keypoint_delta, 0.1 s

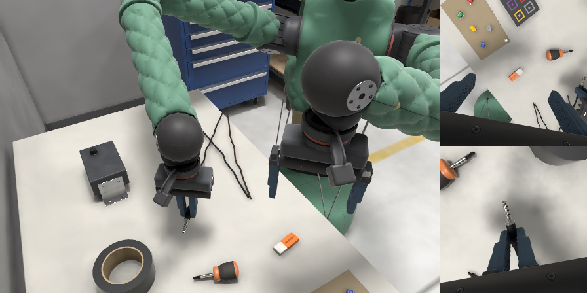R -82 574 462, 0 100 0, -99 0 13, 11. L 137 399 346, 0 100 0, -96 0 28, 110. Camera 640, -1 65 76, 100 2 0

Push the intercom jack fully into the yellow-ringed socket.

R474510515489500498513500503 L500500500500500500500500500
